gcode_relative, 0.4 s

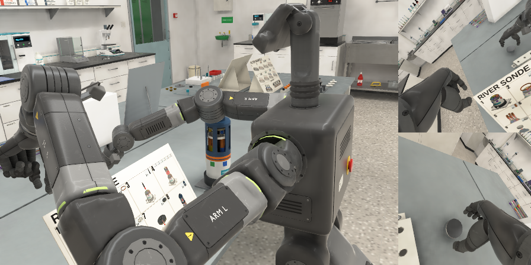R 642 121 61, 1 -1 -100, 77 64 0, 76, tips 15 1 124, 21 92 126, 4 93 126, -13 92 122, -27 90 109. L 383 440 332, 0 0 -100, -100 0 0, 9, tips 15 -30 124, 15 -65 125, 6 -43 74, -10 -40 66, -22 -39 60. Base. Camera -161 747 626, 50 -80 -34, -85 -52 -3

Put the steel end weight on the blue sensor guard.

T1 G91 G1 X-8.4 Y3.5 Z-5.9 A0.6 B0.1 C0.5 S76.1
